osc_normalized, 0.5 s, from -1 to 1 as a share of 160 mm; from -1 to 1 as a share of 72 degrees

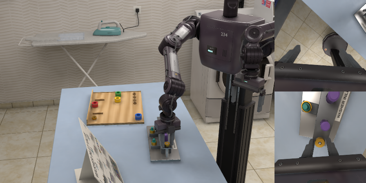R 562 63 948, 0 0 -100, -93 38 0, 34. L 400 347 1196, 0 0 -100, 0 -100 0, 110. Base. Camera 1603 1032 1861, -60 -68 -42, -74 67 -2

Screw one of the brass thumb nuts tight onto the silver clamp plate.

[-0.004, -0.003, 0.003, 0.002, -0.002, 0.795, 0.39, 0.000, 0.000, 0.000, 0.000, 0.000, 0.000, -1.00, 0.000, 0.000, 0.000]
